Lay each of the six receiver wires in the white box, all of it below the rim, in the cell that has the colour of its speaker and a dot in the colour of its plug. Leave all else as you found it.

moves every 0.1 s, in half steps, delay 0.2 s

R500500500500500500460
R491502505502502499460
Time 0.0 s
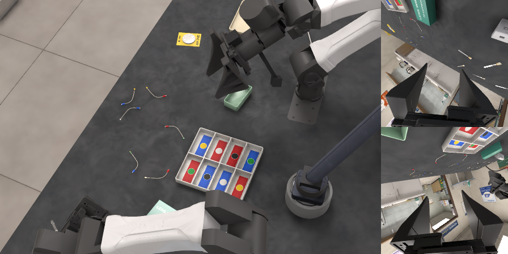C555 R498792475422554470524482405075 L443795386481570569443550435075

R479508512505504497460
R465514523510506489500
R452522533516506479500
R444528538518504471460
R445534537520500463481
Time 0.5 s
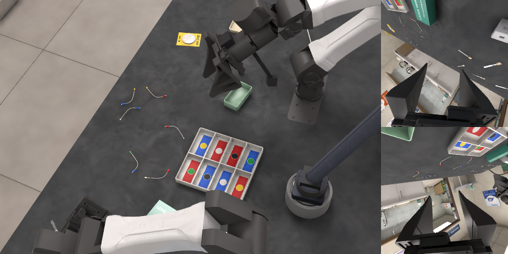C555 R494796478425562475521485403051 L443795386482570569443550435075

R446538539521496457500
R446538539520494456500
R441536537516492460500
R432536538516492465500
R438542532512492474500
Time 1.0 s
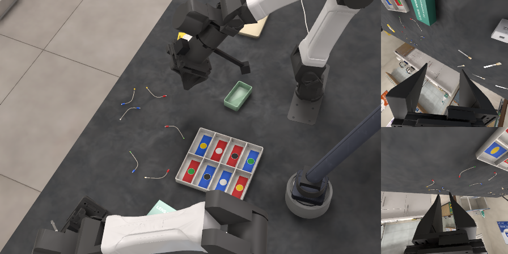C555 R481804487451586486519495402021 L443795386482570569443550435075

R447550524509494483500
R469548514505496488500
R485534509
R491518505
hold
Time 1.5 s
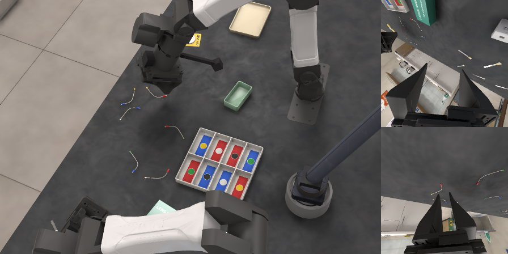C555 R470814492468594491524498403021 L443795386482570569443550435075

hold
hold
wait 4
R503516505498500497500
R501524506497500495500
R500528507495500496500
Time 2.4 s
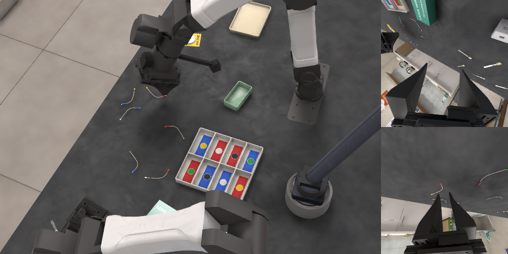C555 R469815492467594491524499403021 L443795386482570569443550435075

R497526507495500496500
R499524505
R500526504497500495500
R501524502
R501524502
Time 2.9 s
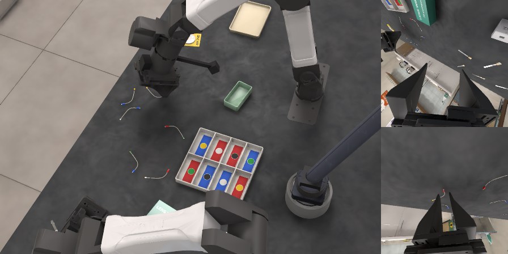C555 R469819493469594488523495403021 L443795386482570569443550435075

R501520502
R503520501
R505520501501498497500
R505522501
R505524501
hold
hold
R505524501500500496479
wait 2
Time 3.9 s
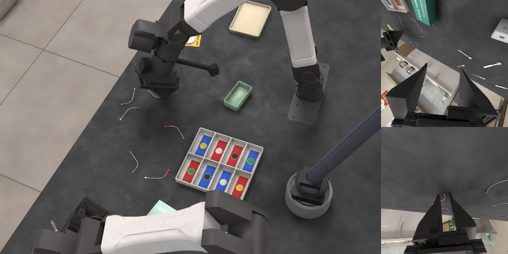C555 R469821493470595488523495403021 L443795386482570569443550435075

R506524506
hold
hold
hold
R512492493501494497500
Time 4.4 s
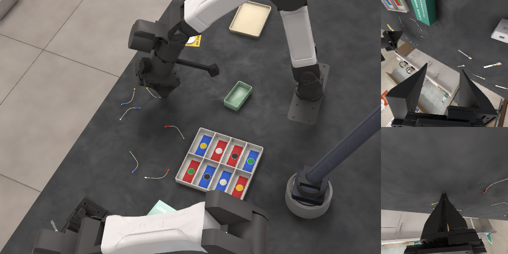C555 R469821493470594487523494403003 L443795386482570569443550435075

R523460477501488497500
R541436452499474498500
R548424425498458504500
R554438407495444508500
R566462403494436506500
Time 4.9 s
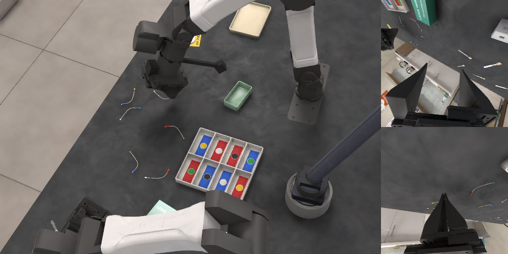C555 R476816487476595483534492406003 L443795386482570569443550435075

R580486404497430502500
R587496407499428498500
R582498412499428498500
R579498414499428498500
R579498414498428501500
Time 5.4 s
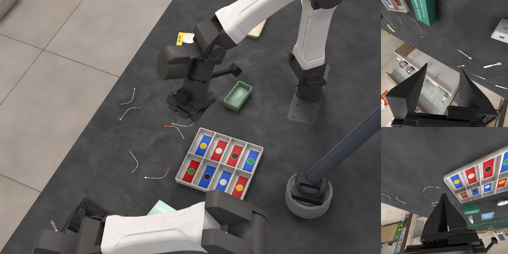C555 R491809463486594468579492440003 L443795386482570569443550435075

R578500412498428501500
R576502408498430501500
R570508410500434500500
R557520420500444500500
R545528434500458500500
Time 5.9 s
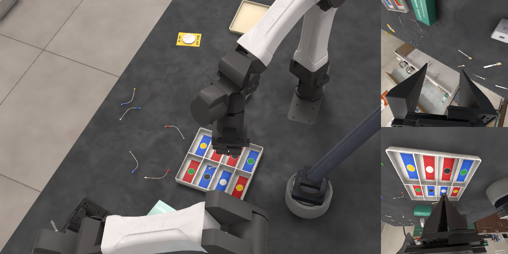C555 R509809442505593464600493496003 L443795386482570569443550435075

R526526461499476498500
R512520481
hold
R503508498500498500500
hold
